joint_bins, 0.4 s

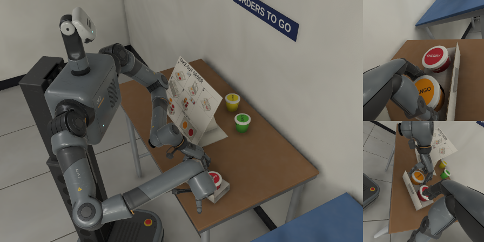R joints 31 56 -28 105 95 -80 -57, 518 -191 182, 0 0 -100, -8 100 0, 96, tips 17 -13 122, 29 105 124, 6 107 125, -13 40 66. L joints 26 35 -71 115 -2 -87 91, 455 37 71, 0 0 -100, -98 -19 0, 76, tips 16 1 124, 28 -96 127, 6 -87 125, -13 -42 57. Torso joints 761. Base. Camera 665 -997 1287, -18 72 -67, 98 21 -4

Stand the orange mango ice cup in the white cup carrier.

128 128 128 129 128 128 128 255 128 128 128 128 128 128 128 128 128 128 128 128 128 128 128 128 128 128 128 216 128 133 128 128 126 127 128 123 128 128 128 128 128 128 128 128
